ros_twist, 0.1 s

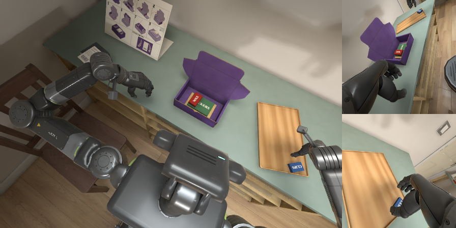R 477 -424 914, 0 0 -100, 80 -60 0, 57, tips 15 11 124, 20 83 126, 4 83 126, -12 84 122, -27 85 109. L 361 299 963, 0 0 -100, -65 76 0, 39, tips 15 -20 124, 21 -74 126, 4 -73 125, -12 -74 121, -27 -77 109. Base. Camera 77 39 1602, 38 15 -91, 46 -89 5

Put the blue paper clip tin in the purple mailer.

right_twist: {linear: {x: -0.079, y: -0.136, z: -0.042}, angular: {x: -0.01, y: 0.01, z: -0.61}}
right_gripper: {position: 0.058}
right_thumb: {thumb_x: 0.000, thumb_y: 0.000, thumb_z: 0.000}
right_index: {index_x: 0.000, index_y: 0.000, index_z: 0.000}
right_middle: {middle_x: 0.000, middle_y: 0.000, middle_z: 0.000}
right_ring: {ring_x: 0.000, ring_y: 0.000, ring_z: 0.000}
right_little: {little_x: 0.000, little_y: 0.000, little_z: 0.000}
left_twist: {linear: {x: 0.000, y: 0.000, z: 0.000}, angular: {x: 0.00, y: 0.00, z: 0.00}}
left_gripper: {position: 0.039}
left_thumb: {thumb_x: 0.000, thumb_y: 0.000, thumb_z: 0.000}
left_index: {index_x: 0.000, index_y: 0.000, index_z: 0.000}
left_middle: {middle_x: 0.000, middle_y: 0.000, middle_z: 0.000}
left_ring: {ring_x: 0.000, ring_y: 0.000, ring_z: 0.000}
left_little: {little_x: 0.000, little_y: 0.000, little_z: 0.000}
cmd_vel: {linear: {x: 0.000, y: 0.000}, angular: {z: 0.00}}
